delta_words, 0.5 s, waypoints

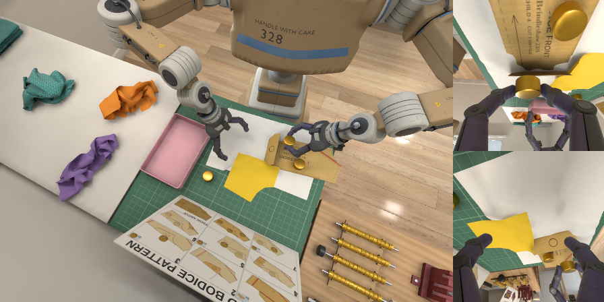R -18 657 268, 40 90 -20, 60 -9 80, 103, tips 0 -60 146, 0 60 147. L 160 663 272, -58 79 21, -30 4 -95, 28, tips 0 22 145, 0 -23 146. Base. Camera 1522, -7 94 34, 100 7 0

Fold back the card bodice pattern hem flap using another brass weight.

R left 46 down 1 near 37 tipnear 3 ccw 6 tipright 1 close 30t500513500i500482500 L up 1 close 15t500479492i500530487 B500500500
